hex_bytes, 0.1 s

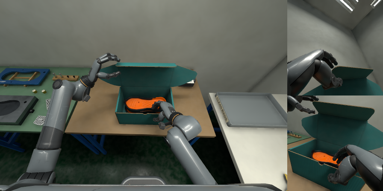R 60 560 320, -47 86 20, 2 -21 98, 44, tips 17 16 123, 26 77 124, 6 77 125, -15 77 121. L -124 364 457, 91 19 38, -2 91 -41, 44, tips 17 -16 124, 26 -77 125, 6 -77 125, -15 -77 121. Base. Head 0 52. Camera 710, 0 79 62, 100 0 0

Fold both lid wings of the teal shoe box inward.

7C48207237F581A8128988008008008008008008008008008008008007928087357ED7FE7D98A2800800800800800800800800800800800800800800800800800
